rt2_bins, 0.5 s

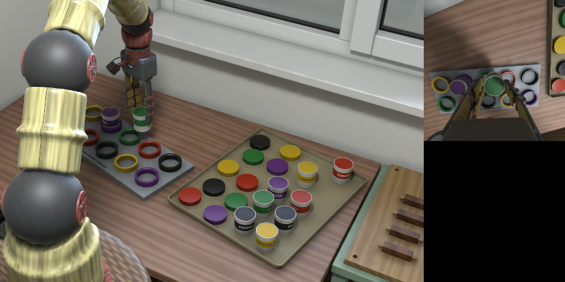R 579 438 120, 0 -1 -100, 0 -100 1, 49. Base. Camera -318 -706 1117, 57 56 -60, 71 -70 2

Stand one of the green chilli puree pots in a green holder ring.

0 115 149 111 128 128 128 166 128 128 128
